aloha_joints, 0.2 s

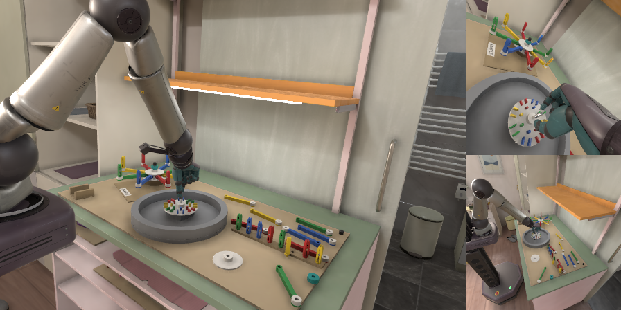R joints 54 39 39 115 58 10 -111, 518 -74 104, 8 1 -100, 89 45 8, 12, tips 15 27 125, 15 66 125, 6 42 72, -10 40 66, -21 39 59. Torso joints 726. Base. Camera -212 -633 483, 86 45 -26, 48 -87 8
[0.948, 0.676, 0.680, 2.015, 1.011, 0.181, -1.929, 0.12, 0.015, 0.027, 0.125, 0.015, 0.066, 0.125, 0.006, 0.042, 0.072, -0.010, 0.040, 0.066, -0.021, 0.039, 0.059, 0.726, 0.000, 0.000, 0.000]

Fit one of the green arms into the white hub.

[0.908, 0.605, 0.628, 2.012, 0.992, 0.242, -1.859, 0.12, 0.015, 0.027, 0.125, 0.016, 0.066, 0.125, 0.006, 0.042, 0.073, -0.010, 0.040, 0.066, -0.021, 0.039, 0.060, 0.726, 0.000, 0.000, 0.000]
